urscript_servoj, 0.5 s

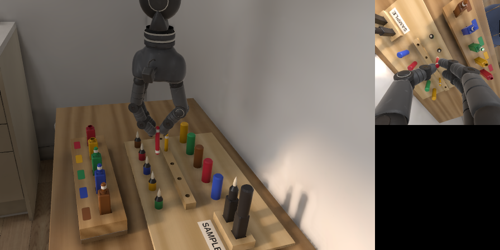R joints 122 19 -119 105 -65 24 14, 735 -19 172, 1 0 -100, -94 35 -1, 7, tips 0 -13 177, 15 10 178, -15 23 178. Torso joints 590. Camera 718 -651 517, 11 87 -47, 99 -9 6
servoj([2.1356, 0.3262, -2.0756, 1.8334, -1.1411, 0.4203, 0.2484])
rq_move(244)
set_thumb([0.000, -0.013, 0.177])
set_index([0.015, 0.010, 0.178])
set_middle([-0.015, 0.023, 0.178])
set_torso([0.590])

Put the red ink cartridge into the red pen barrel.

servoj([2.1613, 0.2475, -1.9420, 1.9820, -1.1501, 0.4331, 0.5032])
rq_move(255)
set_thumb([0.000, -0.009, 0.175])
set_index([0.015, 0.003, 0.175])
set_torso([0.592])
